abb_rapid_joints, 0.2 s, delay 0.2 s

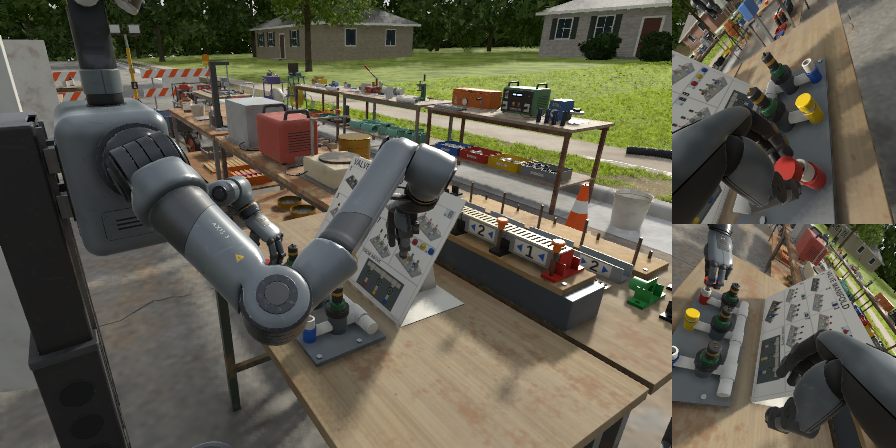R joints 17 55 1 111 87 -89 -35, 524 -300 276, 0 0 -100, 42 91 0, 37, tips 16 20 123, 26 74 124, 6 74 125, -13 40 66. L joints -11 30 -30 135 33 -73 -20, 376 89 106, 0 1 -100, -49 87 0, 26, tips 16 -24 123, 25 -66 125, 6 -67 125, -13 -42 57. Torso joints 768. Base. Camera -14 -903 665, 49 78 -39, 85 -53 0
T_ROB_R: MoveAbsJ [16.9,55.0,1.3,111.0,86.5,-88.7,-35.3], vmax, fine, tool0;
T_ROB_R: g_MoveTo 37.4;
T_ROB_R: Set_thumb [16.4,19.9,123.4];
T_ROB_R: Set_index [26.0,73.6,124.3];
T_ROB_R: Set_middle [5.6,74.0,124.8];
T_ROB_R: Set_ring [-13.1,40.3,66.4];
T_ROB_L: MoveAbsJ [-11.0,29.7,-30.0,134.7,32.7,-73.4,-20.2], vmax, fine, tool0;
T_ROB_L: g_MoveTo 26.4;
T_ROB_L: Set_thumb [16.4,-23.8,123.5];
T_ROB_L: Set_index [25.3,-66.4,124.6];
T_ROB_L: Set_middle [5.6,-67.0,124.8];
T_ROB_L: Set_ring [-13.5,-42.0,56.9];
Set_torso [768.3];
Set_base [0.0,0.0,0.0];

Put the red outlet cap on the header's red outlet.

T_ROB_R: MoveAbsJ [16.9,54.9,1.3,110.9,86.5,-88.7,-35.3], vmax, fine, tool0;
T_ROB_R: g_MoveTo 37.6;
T_ROB_R: Set_thumb [15.6,19.8,123.3];
T_ROB_R: Set_index [26.0,74.0,125.1];
T_ROB_R: Set_middle [5.6,73.9,124.8];
T_ROB_R: Set_ring [-13.2,40.6,66.4];
T_ROB_L: MoveAbsJ [-10.3,29.5,-31.5,133.4,32.6,-72.7,-21.0], vmax, fine, tool0;
T_ROB_L: g_MoveTo 12.0;
T_ROB_L: Set_thumb [17.8,-39.5,119.6];
T_ROB_L: Set_index [24.3,-59.7,122.8];
T_ROB_L: Set_middle [5.6,-58.1,121.9];
T_ROB_L: Set_ring [-13.3,-41.9,56.3];
